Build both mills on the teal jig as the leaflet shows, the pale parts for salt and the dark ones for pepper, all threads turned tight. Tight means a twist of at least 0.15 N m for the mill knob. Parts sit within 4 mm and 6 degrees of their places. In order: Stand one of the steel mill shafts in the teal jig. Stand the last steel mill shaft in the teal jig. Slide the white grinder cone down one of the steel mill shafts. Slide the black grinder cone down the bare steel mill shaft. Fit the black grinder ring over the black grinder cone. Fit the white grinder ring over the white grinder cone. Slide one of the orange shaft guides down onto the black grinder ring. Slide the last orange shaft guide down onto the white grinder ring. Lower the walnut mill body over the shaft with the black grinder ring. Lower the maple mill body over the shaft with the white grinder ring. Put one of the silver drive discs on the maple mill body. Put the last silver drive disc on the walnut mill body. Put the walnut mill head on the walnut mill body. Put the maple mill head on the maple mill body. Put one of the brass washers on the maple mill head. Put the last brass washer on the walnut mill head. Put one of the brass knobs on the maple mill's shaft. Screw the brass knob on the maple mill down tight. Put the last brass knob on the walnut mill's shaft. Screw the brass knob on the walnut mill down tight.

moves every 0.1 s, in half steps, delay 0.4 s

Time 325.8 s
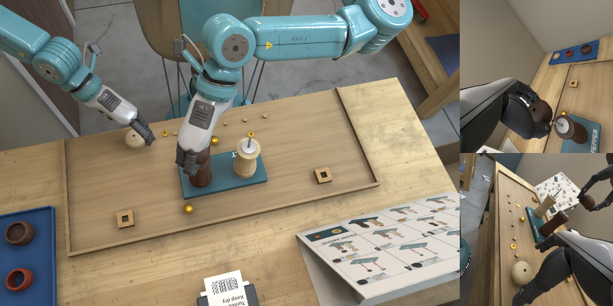C566 R447684348500600500586500449094t515491624i524599626m506601625e367603387 L491647318500600500536500593042t516482624i524425625m507426625e568610365

Rt500507500i500495500m500496500 L498506508
Rt500504500i500497500m500497500 L499504506
L499502504
Ri500499500m500499500 L500502500
Rt500506500i500497500m500497500 L500504498
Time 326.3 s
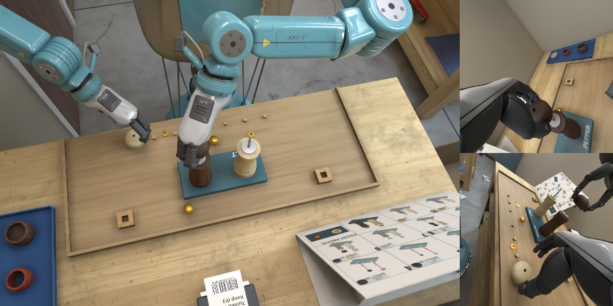C566 R447684348500600500586500449068t515506624i524589626m506589625e367603387 L491650321500600500535500593042t516482624i524425625m507426625e569612365

Rt500499500i500501500m500499500 L501506496
Rt500499500i500499500 L500506498
L500506500t499489498e502494499
L500504500e502494499
hold
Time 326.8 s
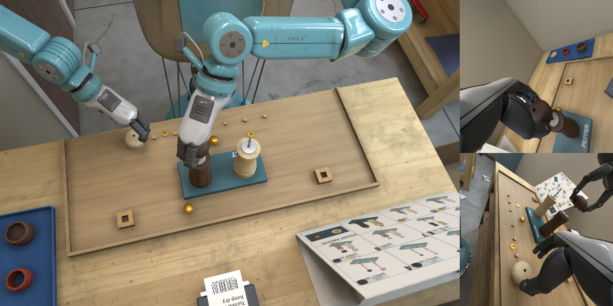C566 R447684348500600500586500449058t515512624i524585626m506584626e367603387 L491651322500600500536500593042t516482624i524425625m507426625e569613365

hold
L500506500
L500512502t502488499
L500514500
L500514500
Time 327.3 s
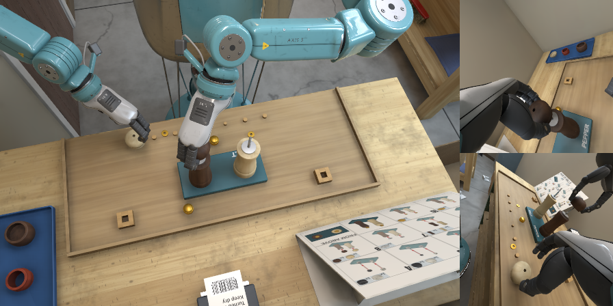C566 R447684348500600500586500449060t515510624i524585626m506584626e367603387 L491652321500600500536500593042t514482624i524426625m507426625e570612365

L500514500
L500512500
L500510500
L500508500
hold
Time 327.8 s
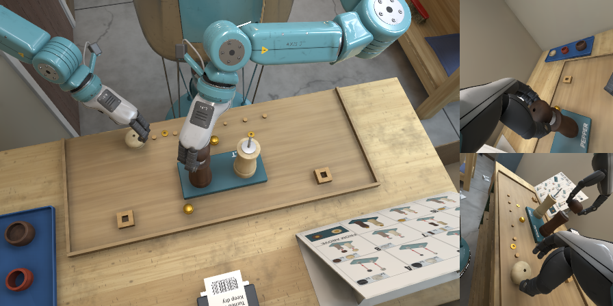C566 R447684348500600500586500449060t515510624i524585626m506584626e367603387 L490656322500600500536500593042t515482624i524426625m507426625e570615366

hold
hold
R498524500 L500514500
R498546500 L500528500
R500548500 L500528500
R500538500498500501500 L500518500
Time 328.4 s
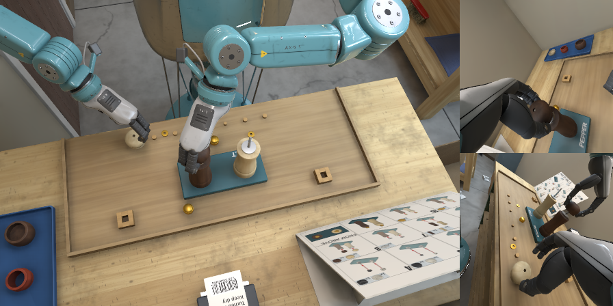C566 R447684348500600500586500449060t515510624i524585626m506584626e367603387 L490657322500600500536500593042t515482624i524426625m507426625e570615366

R500534502
R500530502 L500502500
R500518500
hold
hold
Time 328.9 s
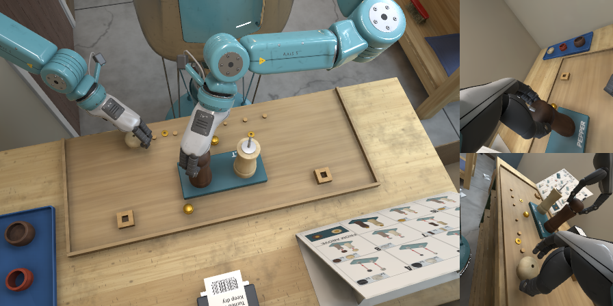C566 R447694348500600500586500449060t515510624i524585626m506584626e369608383 L490663322500600500536500593042t515482624i524426625m507426625e570618367

hold
R500500498t500505500i500495500m500495500 Lt500494499i500503500m500503499
R500500498502502499500 Lt500501500i500501500m500501500
Ri500495500m500495500 Li500499500m500499500
R500500500500498500500t500504500i500495500m500495500 Lt500501500i500498500m500498500
R500500500t500504500i500495500m500495500 Lt500501500i500497500m500497500
